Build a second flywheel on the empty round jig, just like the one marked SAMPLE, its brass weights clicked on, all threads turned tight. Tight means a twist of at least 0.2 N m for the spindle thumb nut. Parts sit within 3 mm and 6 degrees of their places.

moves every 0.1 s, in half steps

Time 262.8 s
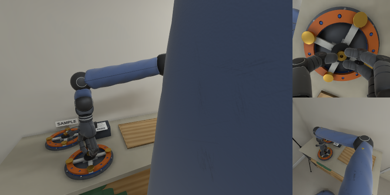C516 R428613391498600498432500573012t500481659i515516660m485515660e526507432

R499498497502540501500
hold
R501498498500500500500
hold
hold
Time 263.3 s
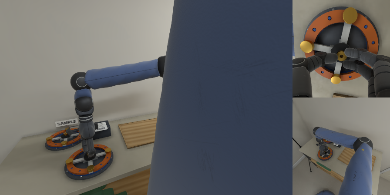C516 R428613391498600499446500584012t500481658i515516660m485515660e527509432

R499498497500496500500t500506497i500493496m500495498e496484500
R499498497500490500500t500502499i500497499m500498499e496476500
R501498498500482500500t500499500i500501500m500501500e496482500
R501498498500470500500t500498500i500502500m500502500
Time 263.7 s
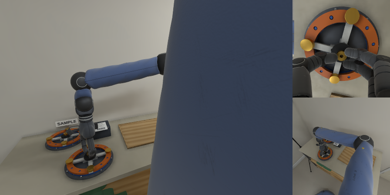C516 R428613391498600498440500580013t500480658i515517661m485515660e526505432

R499500497501442498500t500496500i500504500m500504500
R499500497503416499500t500495500i500505500m500505500e483470494
R499498497503404499500t500497500m500505500
R499496497501400498500t500499500m500504500
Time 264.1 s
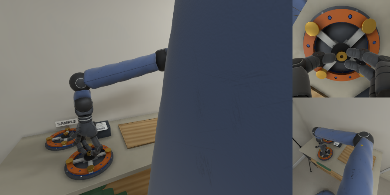C516 R428613391499600499407500537022t500476658i515521661m485520660e524500432

R499498497501400498500
R499500497502400501500e488466494
R501500498502400501500
R499496497500402500500e488464494
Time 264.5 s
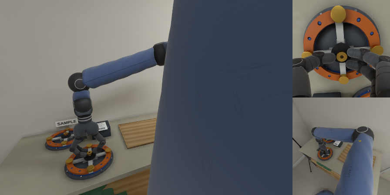C516 R428614391500600500407500463024t500476658i515522661m485522660e521492430

R499498497500402500500
R498498499500400500500e488464492
R499500497500400500500
R498498499500400500500e486462488
